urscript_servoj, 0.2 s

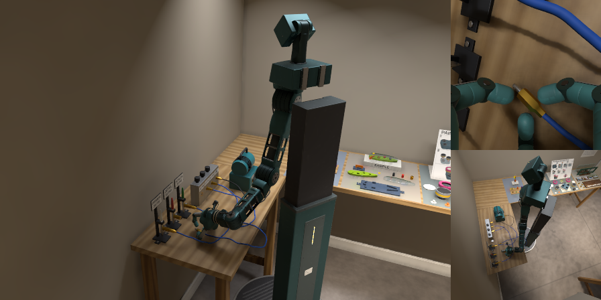R joints -109 14 56 -79 -81 -70, 149 408 851, 55 24 -80, -74 -31 -60, 30, tips 0 -23 137, 20 12 136, -20 12 136. Torso joints 805. Base. Camera -1116 1014 1930, 78 -46 -43, -50 -86 1
servoj([-1.8944, 0.2403, 0.9758, -1.3845, -1.4204, -1.2303])
rq_move(204)
set_thumb([0.000, -0.023, 0.137])
set_index([0.020, 0.012, 0.136])
set_middle([-0.020, 0.012, 0.136])
set_torso([0.805])
set_base([0.000, 0.000, 0.0000])

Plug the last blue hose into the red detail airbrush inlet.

servoj([-1.8937, 0.2413, 0.9703, -1.3841, -1.4176, -1.2250])
set_index([0.020, 0.012, 0.137])
set_base([0.000, 0.000, 0.0001])
